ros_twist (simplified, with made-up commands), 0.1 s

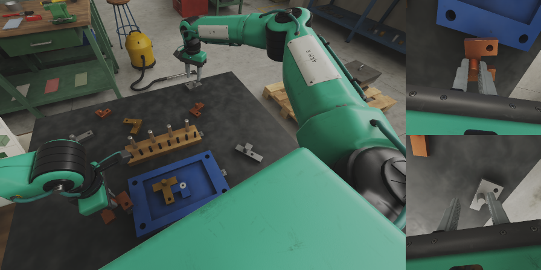R 765 -365 89, 0 1 -100, 84 54 0, 45. L 369 106 89, 0 1 -100, -100 2 0, 16. Base. Camera 121 -38 572, 52 -31 -79, -51 -86 0

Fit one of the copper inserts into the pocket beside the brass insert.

right_twist: {linear: {x: 0.065, y: -0.057, z: -0.062}, angular: {x: 0.01, y: 0.01, z: -0.21}}
right_gripper: {position: 0.045}
left_twist: {linear: {x: 0.002, y: -0.088, z: 0.016}, angular: {x: -0.05, y: -0.01, z: 1.24}}
left_gripper: {position: 0.000}
cmd_vel: {linear: {x: 0.000, y: 0.000}, angular: {z: 0.00}}
